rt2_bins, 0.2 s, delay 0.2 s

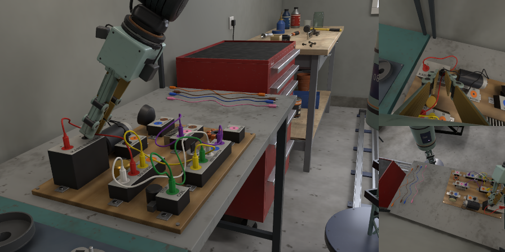R 1086 239 129, 52 -23 -83, -47 -88 -5, 22. Base. Camera 1008 1030 397, -17 -92 -34, -98 20 -5

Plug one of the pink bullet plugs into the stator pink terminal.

0 107 128 152 123 133 125 224 128 128 128
